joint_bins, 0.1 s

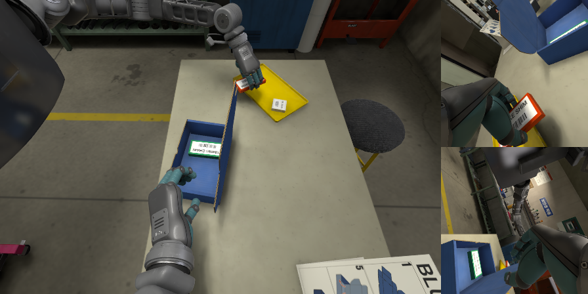R joints 39 45 -29 102 121 -80 -96, 479 -126 257, 24 63 -74, -60 69 39, 34, tips 15 22 124, 20 71 125, 4 72 125, -12 72 121. L joints 30 61 -30 96 78 -57 -44, 577 369 108, 22 15 -96, -56 83 0, 48, tips 16 -11 124, 21 -75 125, 4 -74 126, -12 -70 122. Torso joints 320. Base. Camera 569 -244 667, -9 49 -87, 99 15 -2

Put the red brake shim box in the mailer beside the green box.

128 128 128 128 128 128 128 89 128 128 128 128 128 128 128 128 128 128 128 128 118 137 130 145 133 132 127 88 128 128 128 128 128 128 128 128 128 128 128 128 128 128 128 128
